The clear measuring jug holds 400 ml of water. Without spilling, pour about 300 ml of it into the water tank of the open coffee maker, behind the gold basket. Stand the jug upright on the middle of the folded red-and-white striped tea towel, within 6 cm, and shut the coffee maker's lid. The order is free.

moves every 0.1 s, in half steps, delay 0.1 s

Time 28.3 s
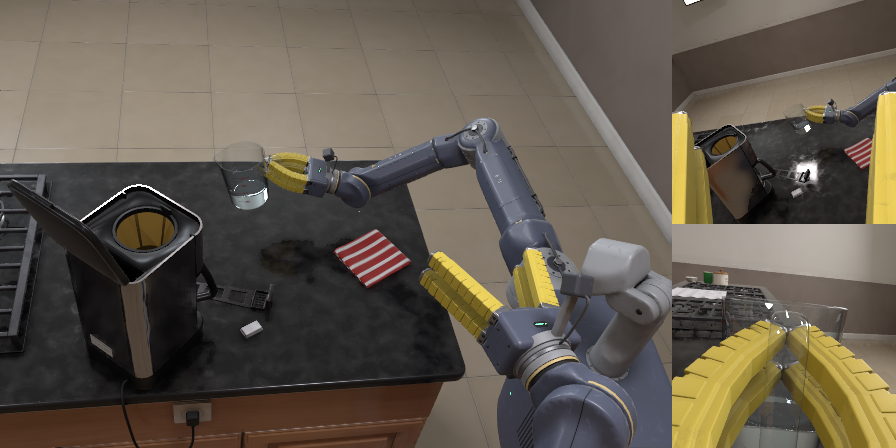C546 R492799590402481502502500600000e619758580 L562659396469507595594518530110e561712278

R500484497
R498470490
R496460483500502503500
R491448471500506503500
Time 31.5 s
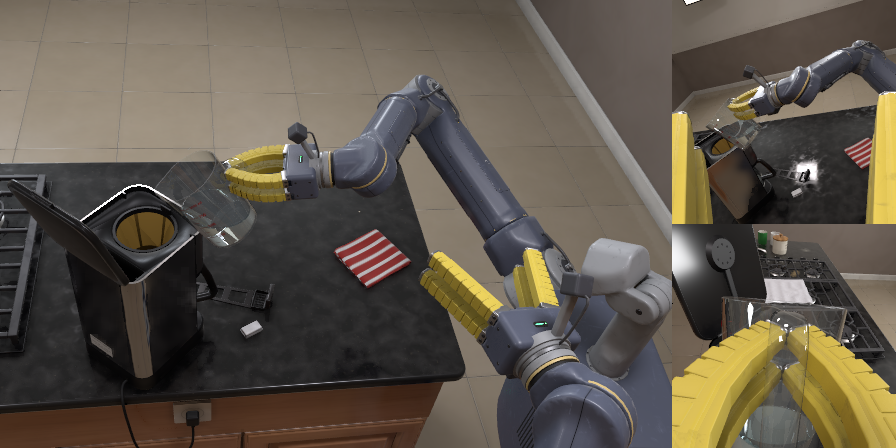C546 R477711478403523500500500600000e569717555 L562659396468507595594518530110e561712278

R464508460501500490500
R468508467499500492500
R471508472501500493500
R473508476501502493500
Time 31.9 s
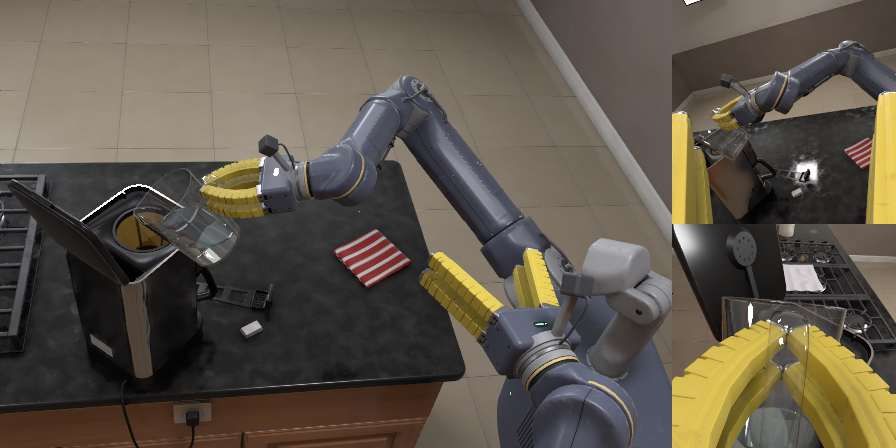C546 R469712469405530500501500600000e560712545 L562659396468507595594518530110e561712278

R473510482500502494500
R474510485498500493500
R475510489498500493500
R483506493500500494500
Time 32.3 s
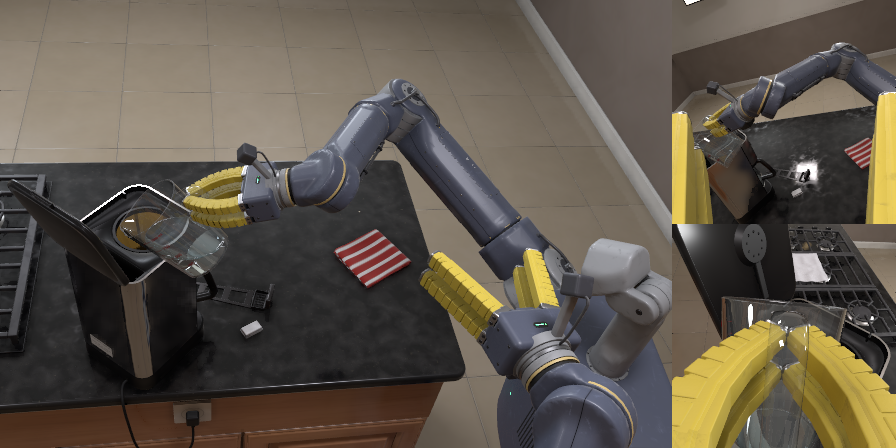C546 R463715464407536501501500600000e555711540 L562659396468507595594518530110e561712278

R488504495501500496500
R494500498
hold
R500498500500500500500
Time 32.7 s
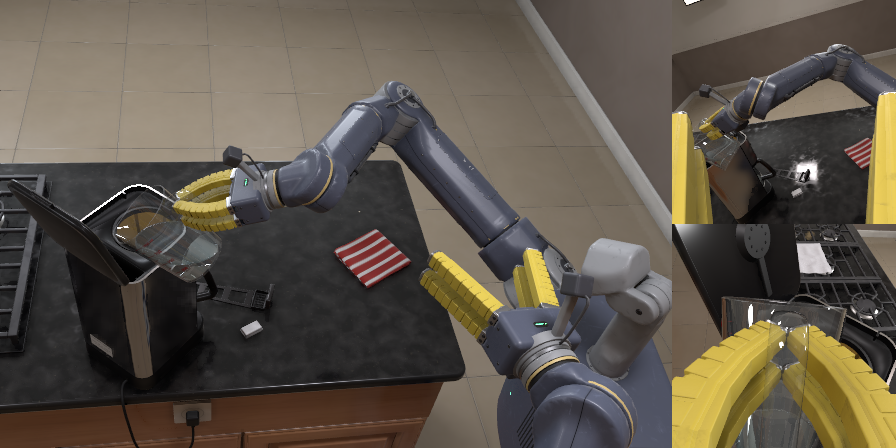C546 R460716463408540501501500600000e553711537 L562659396468507595594518530110e561712278

R501498501
hold
R501496501500502500500
hold
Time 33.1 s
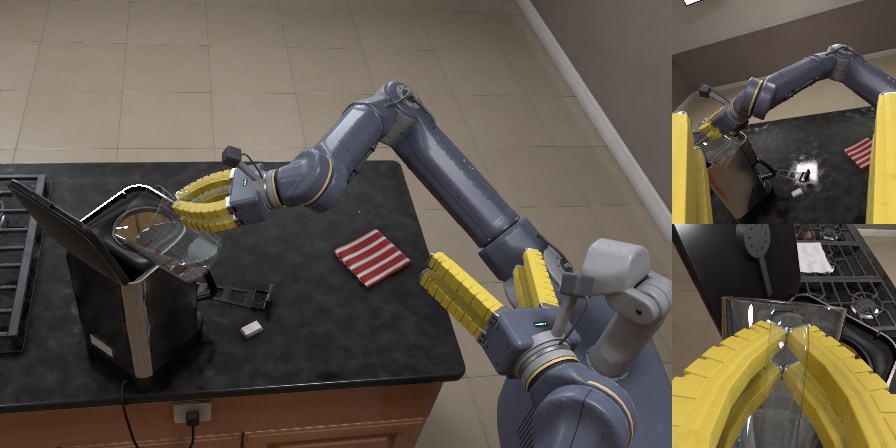C546 R459717463408540501501500600000e553711537 L562659396469507595594518530110e561712278

R501498499500500500500
hold
hold
hold
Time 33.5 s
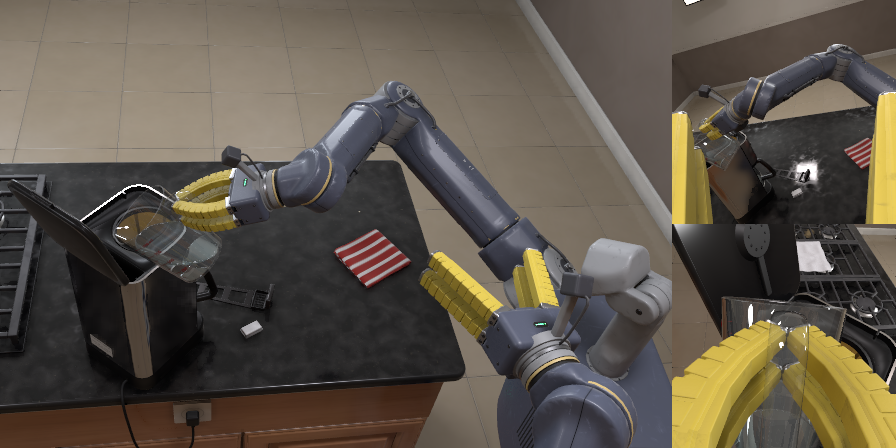C546 R460717463408540502502500600000e553711537 L562659396469507595594518530110e561712278

hold
hold
hold
hold
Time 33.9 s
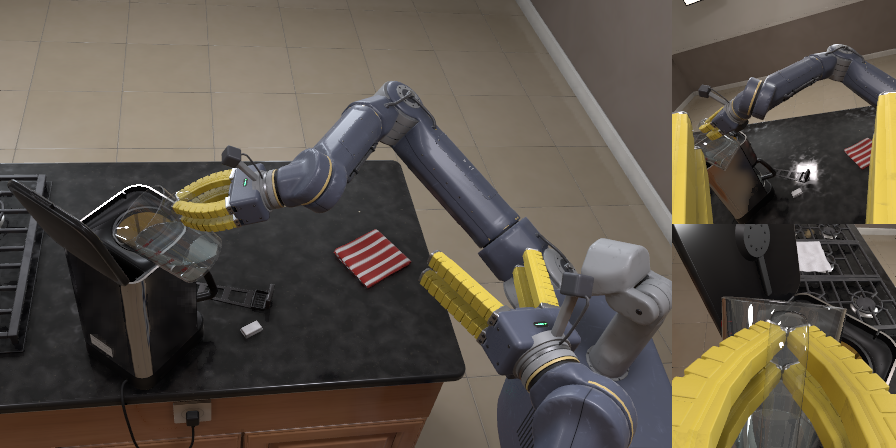C546 R460717463408540502502500600000e553711537 L562659396469507595594518530110e561712278

hold
hold
hold
hold
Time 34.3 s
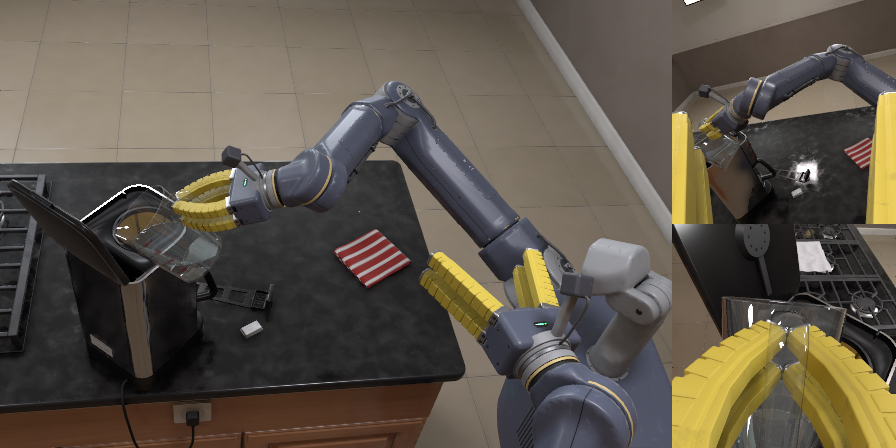C546 R460716463408540502502500600000e553711537 L562659396469507595594518530110e561712278

hold
hold
hold
hold
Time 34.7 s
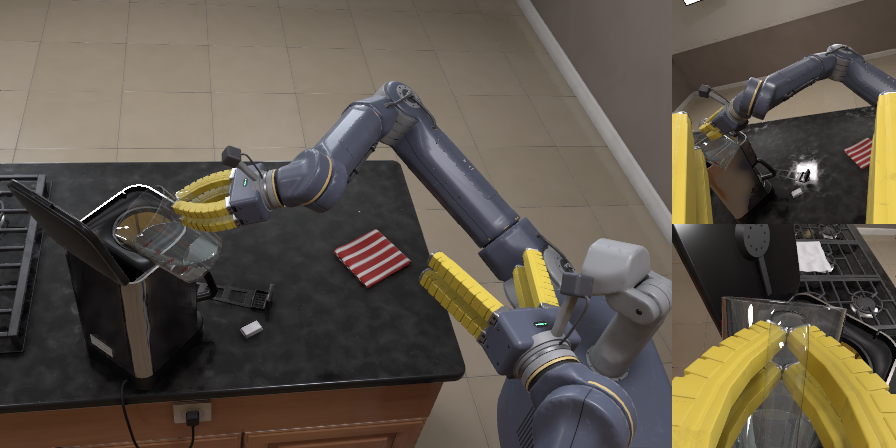C546 R460716463408540502502500600000e553711537 L562659396469507595594518530110e561712278

hold
hold
hold
hold
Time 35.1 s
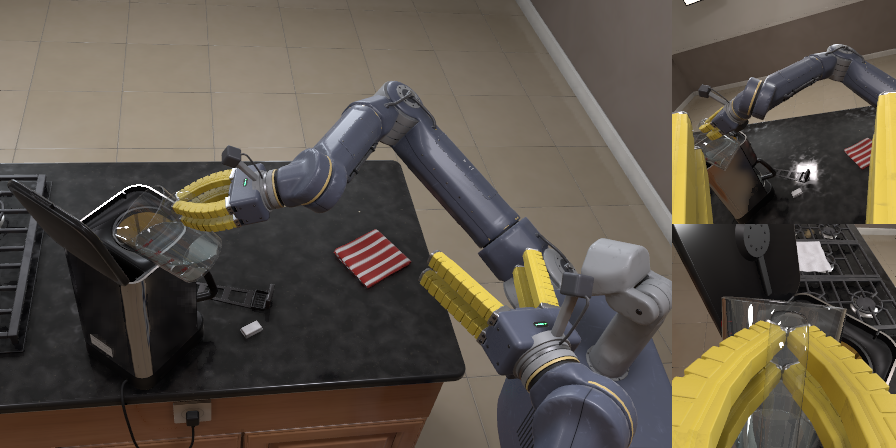C546 R460716463408540502502500600000e553711537 L562659396469507595594518530110e561712278

hold
hold
hold
hold
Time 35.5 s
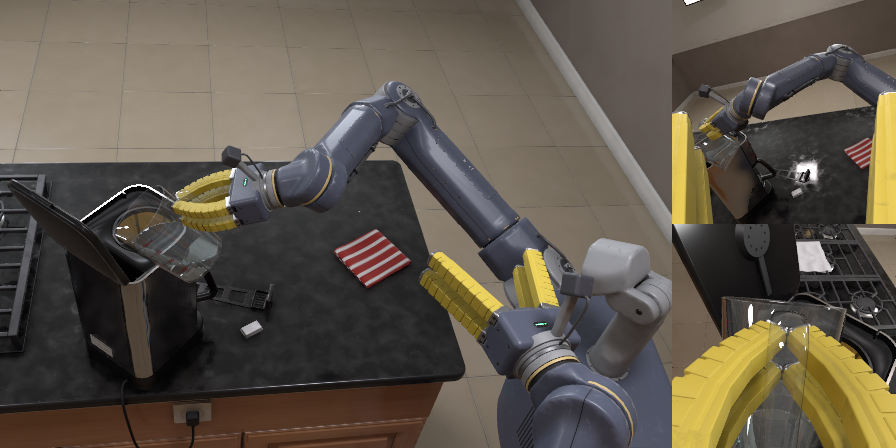C546 R460716463408540502502500600000e553711537 L562659396469507595594518530110e561712278

hold
hold
hold
hold
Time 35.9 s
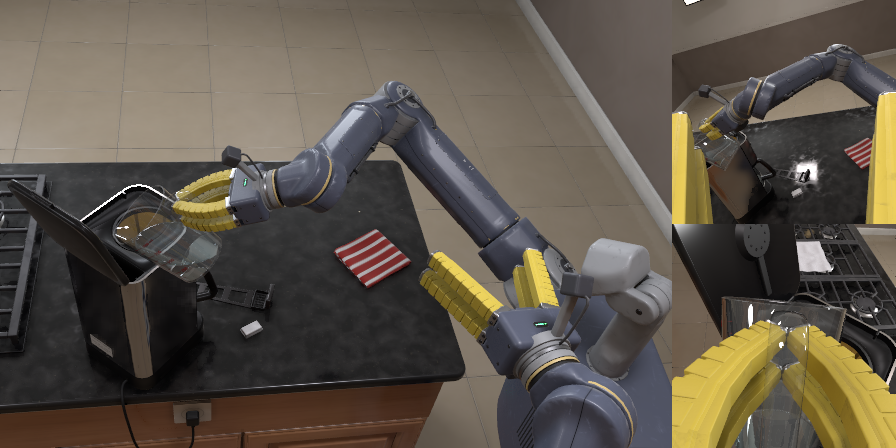C546 R460716463408540502502500600000e553711537 L562659396469507595594518530110e561712278

hold
hold
hold
hold
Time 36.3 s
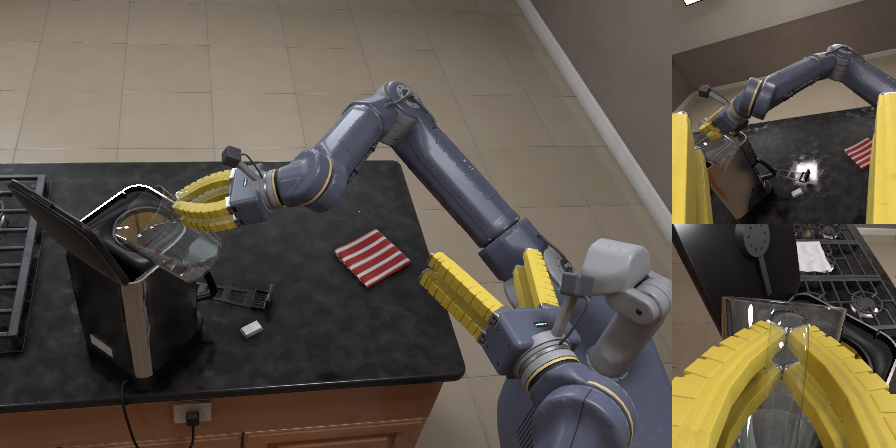C546 R460716463408540502502500600000e553711537 L562659396469507595594518530110e561712278

hold
hold
hold
hold
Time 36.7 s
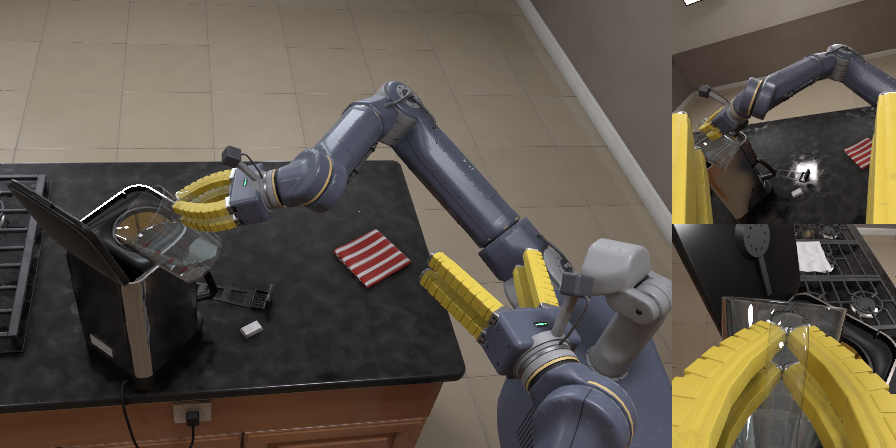C546 R460716463408540502502500600000e553711537 L562659396469507595594518530110e561712278

hold
hold
hold
hold
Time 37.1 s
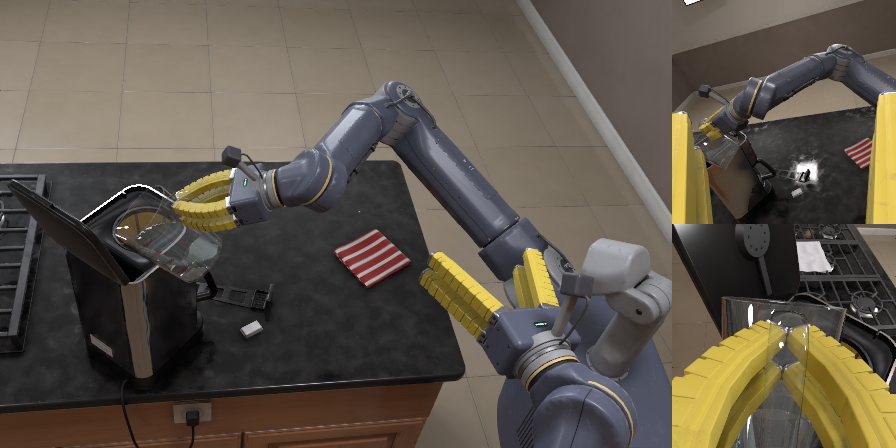C546 R460716463408540502502500600000e553711537 L562659396469507595594518530110e561712278

hold
hold
hold
hold
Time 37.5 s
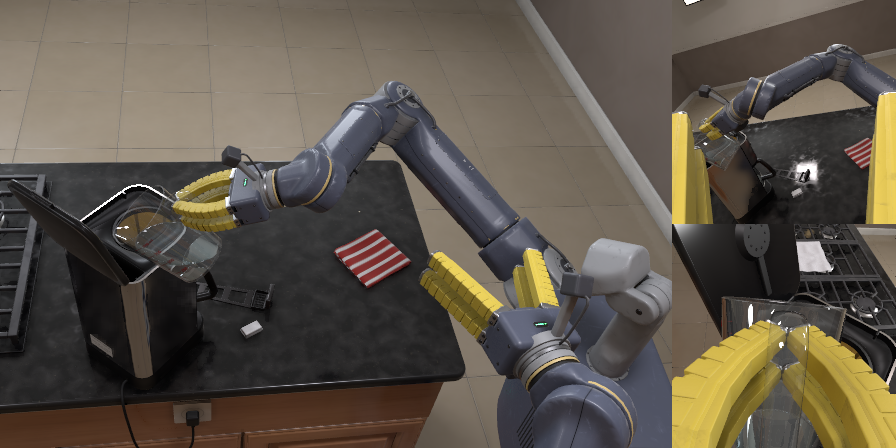C546 R460716463408540502502500600000e553711537 L562659396469507595594518530110e561712278

hold
hold
hold
hold
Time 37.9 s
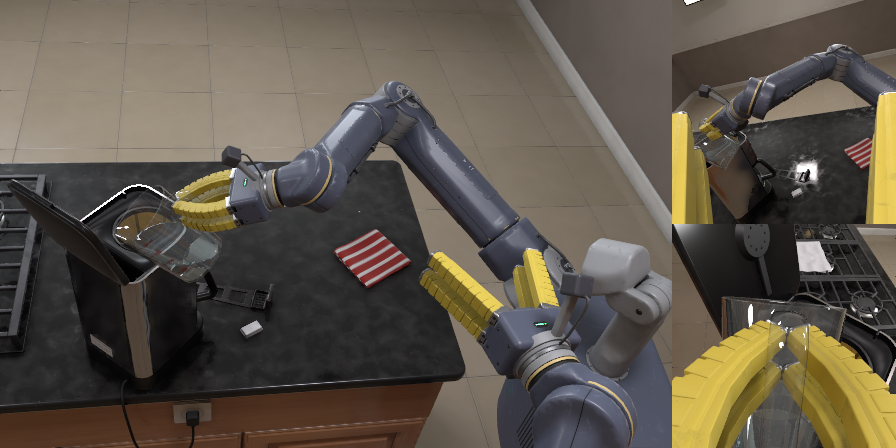C546 R460716463408540502502500600000e553711537 L562659396469507595594518530110e561712278

hold
R497498500501500493500
R496500499499500486500
R496500499499500483500
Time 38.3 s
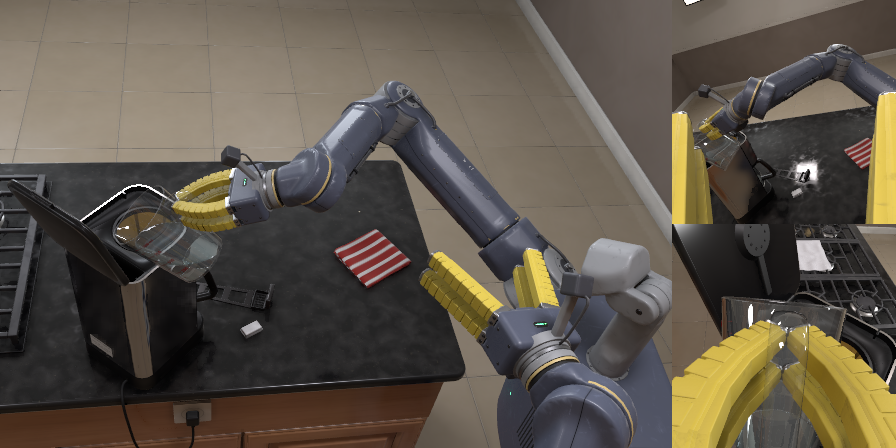C546 R459717463409542502502500600000e553710537 L562659396469507595594518530110e561712278

R496500499500500484500
R496500499500500484500
R497500497501500487500
R496498499499500492500
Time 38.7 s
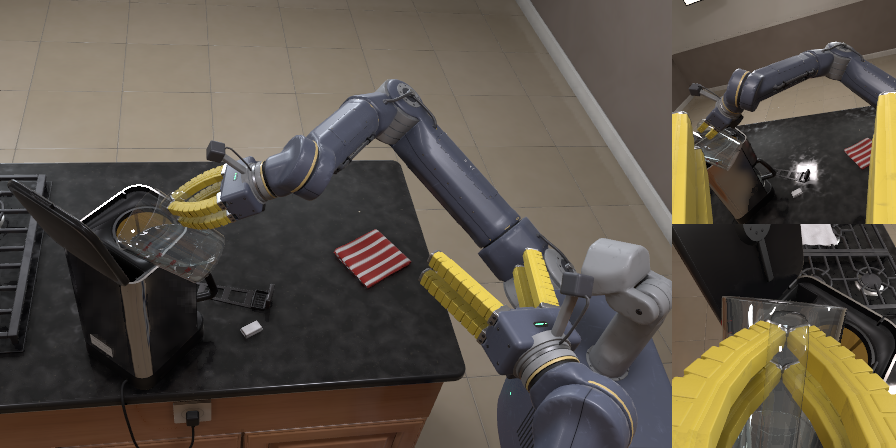C546 R458717463416554502502500600000e552707533 L562659396468507595594518530110e561712278

R494498500499500492500e499488489
R494500500501500490500e499486489
R499498499501500487500
R503498500499500480500
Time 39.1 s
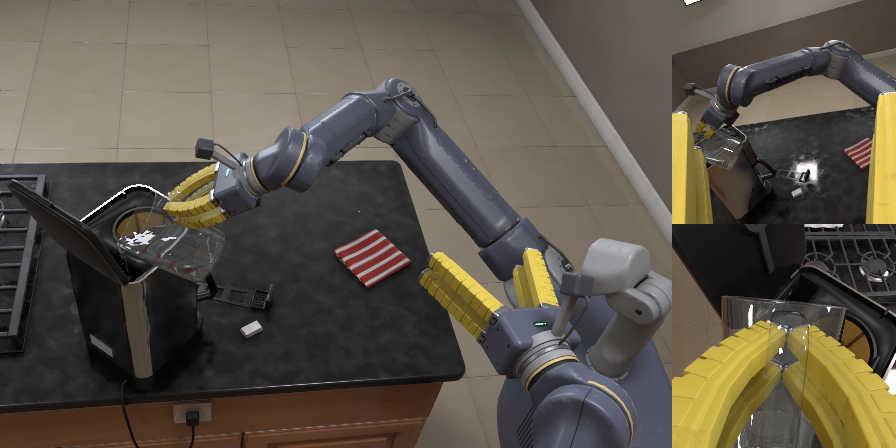C546 R457717463420560501502500600000e551705531 L562659396468507595594518530110e561712278

R507498501498500475500
R508498499500500473500
R508498499500500473500
R507498498500500476500
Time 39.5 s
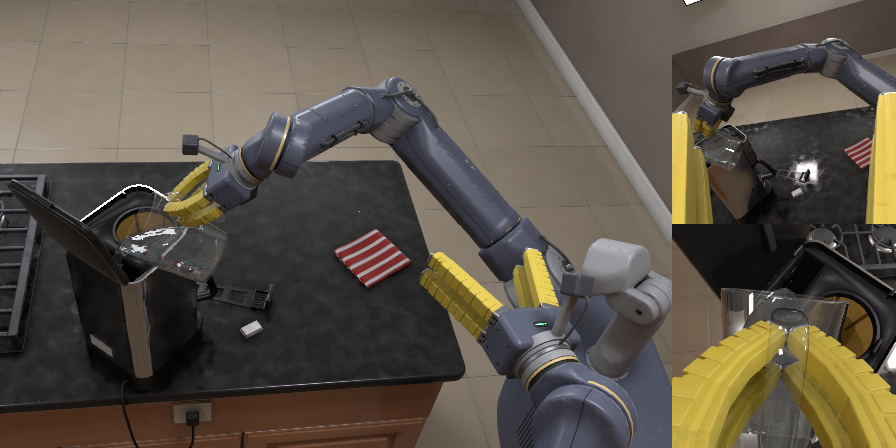C546 R458718463431572501502500600000e550701527 L562659396468507595594518530110e561712278

R506498500500500479500
R503498500500500484500
R501496499499500489500
R500496500499500492500
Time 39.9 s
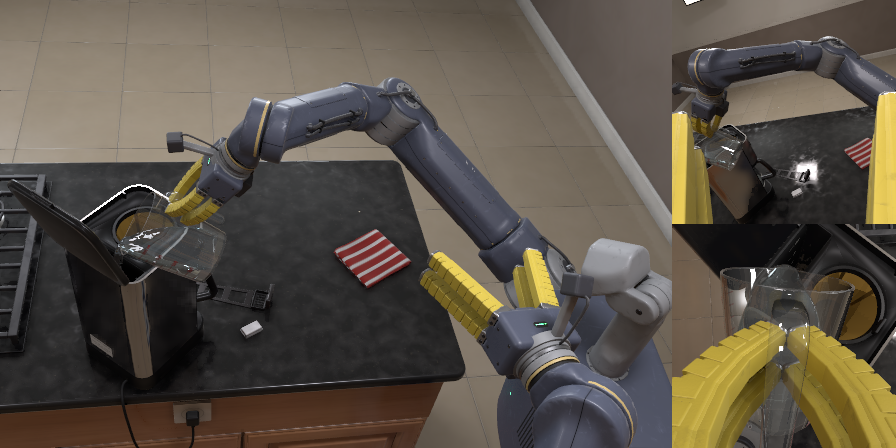C546 R459718463443582501501500600000e549698521 L562659396468507595594518530110e561712278

R497496500501500493500
R494496500501500493500
R493496499500500494500
R494498500500502494500
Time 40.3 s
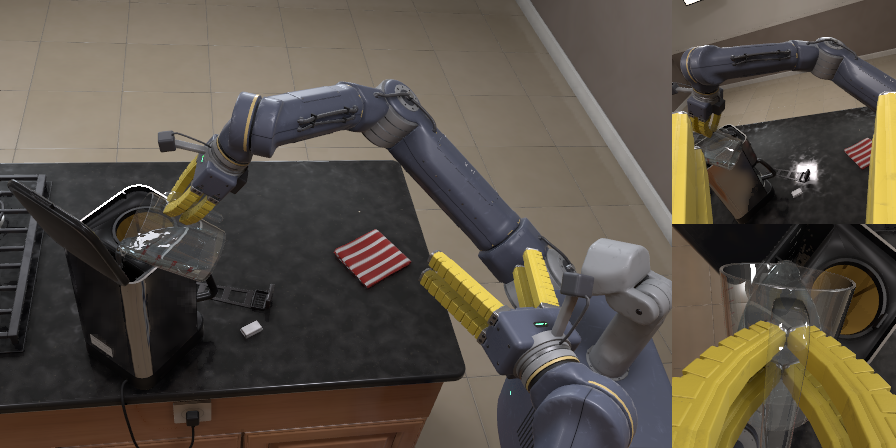C546 R458718463449586501501500600000e547697517 L562659396468507595594518530110e561712278

R494498500501502493500
R496498499501500493500
R494498500500500494500
R493498502498500493500
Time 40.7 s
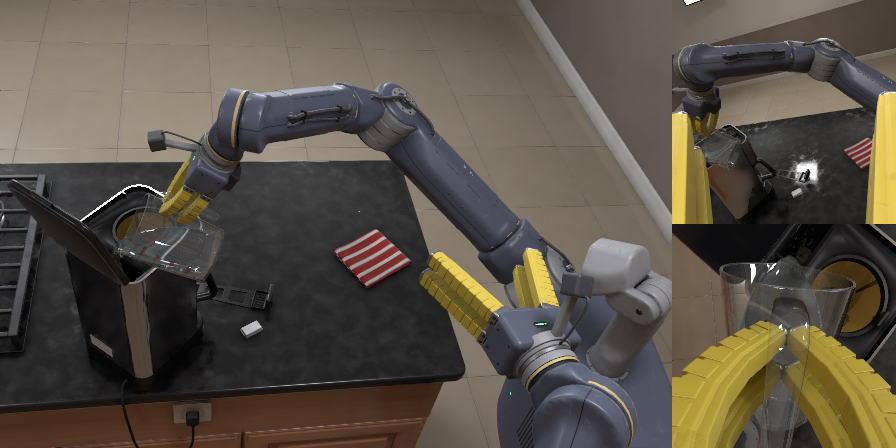C546 R456718463452588501502500600000e546697515 L562659396468507595594518530110e561712278

R493498499499500492500
R494498498501500493500
R494496500500500494500
R493496502500500494500
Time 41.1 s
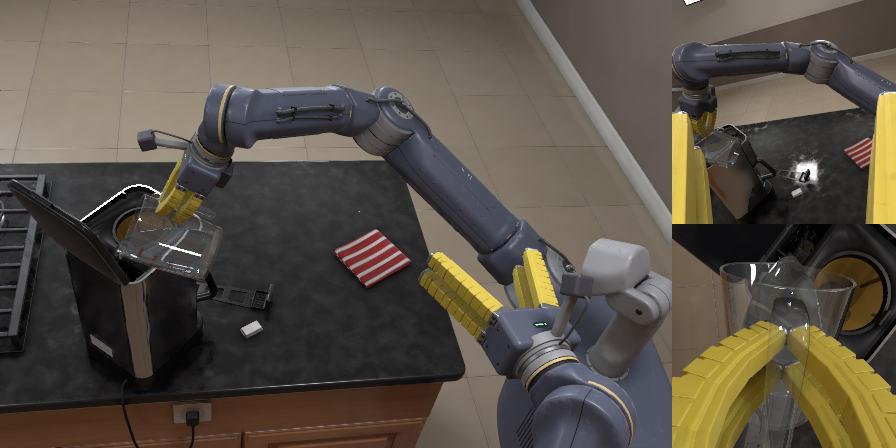C546 R455718463458591501502500600000e544697510 L562659396468507595594518530110e561712278

R494498500501500493500
R493498499501500493500
R494498500501500493500
R493498499499500492500
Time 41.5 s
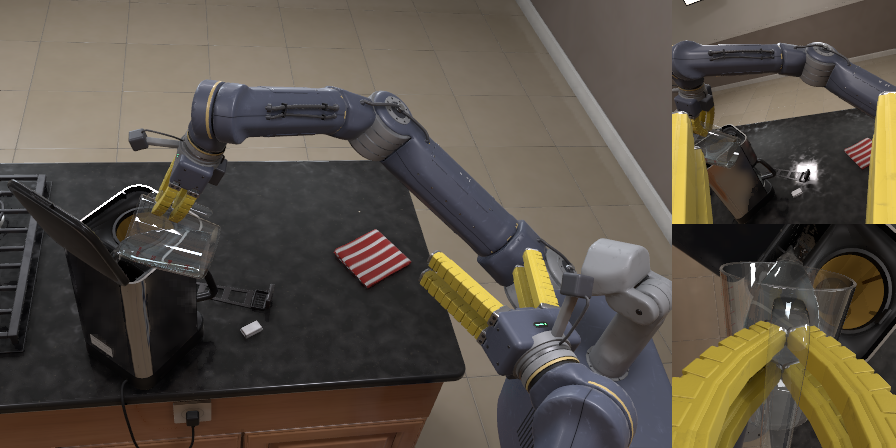C546 R453718463462593501502500600000e542697505 L562659396468507595594518530110e561712278

R494498500501500493500
R493496499500500494500
R494496500500500494500
R492496501499500492500
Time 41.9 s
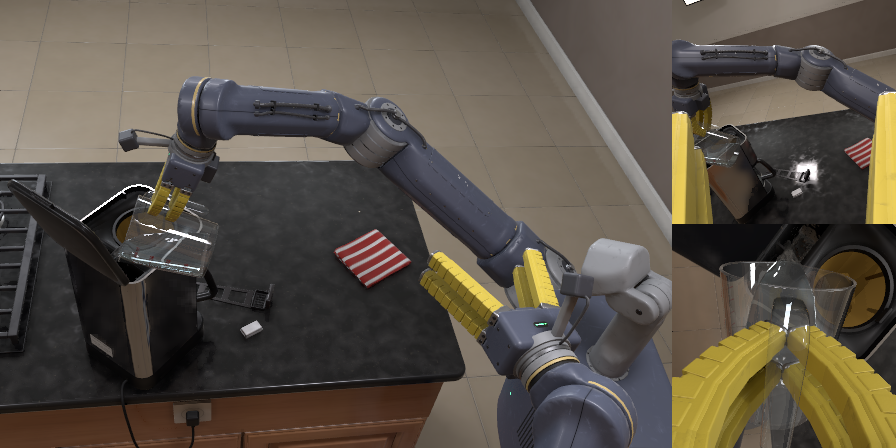C546 R452718463467594501501500600000e540696502 L562659396468507595594518530110e561712278

R493496499501500493500
R496496499
hold
hold
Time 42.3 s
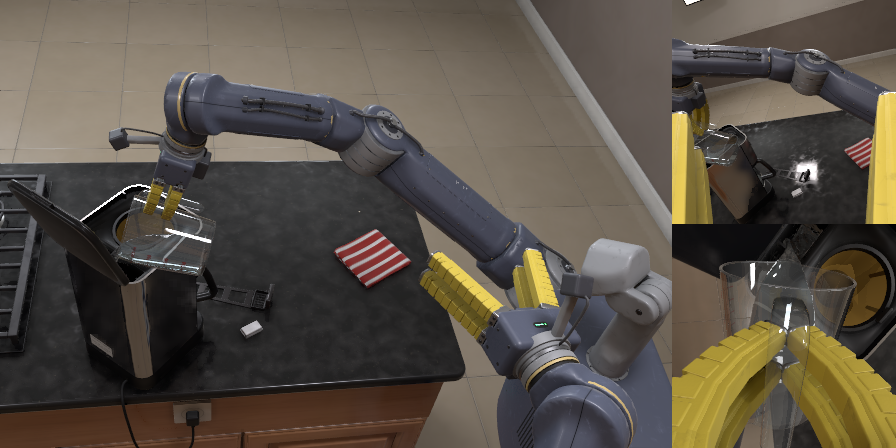C546 R450717463471596501501500600000e539696496 L562659396468507595594518530110e561712278

hold
hold
hold
hold
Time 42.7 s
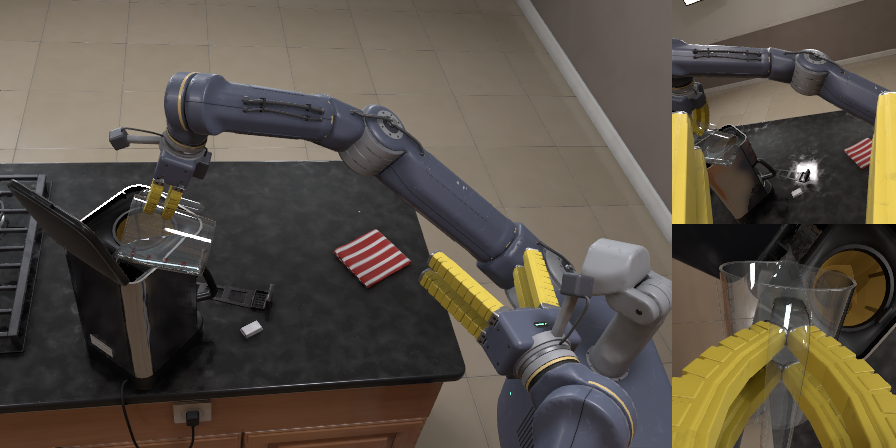C546 R451717463471596501501500600000e539696496 L562659396469507595594518530110e561712278

hold
R507500501499500507500
R517504502500500516500
R530502502500500527500e537496588
